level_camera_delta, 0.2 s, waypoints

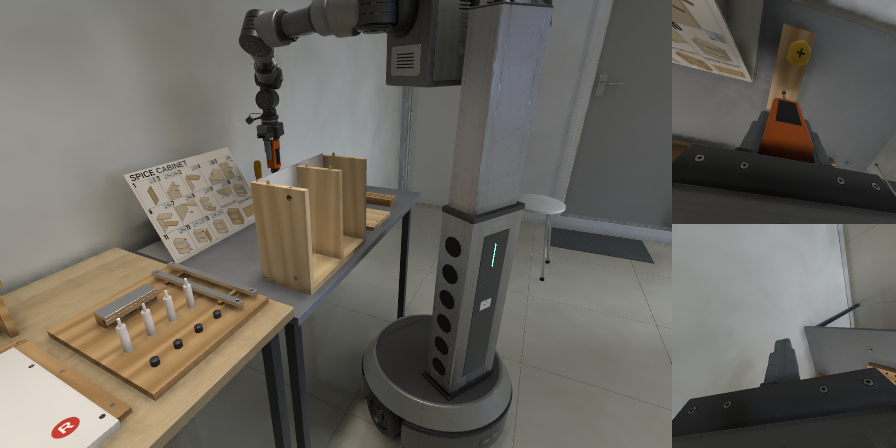R 359 49 1775, -66 57 48, 46 82 -34, 0. L -256 314 1397, 0 100 0, 46 0 89, 42. Base. Camera 1279, -1 40 91, 100 3 0

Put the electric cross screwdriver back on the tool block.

R500500500500500500501 L500526500500501500490 B500500500
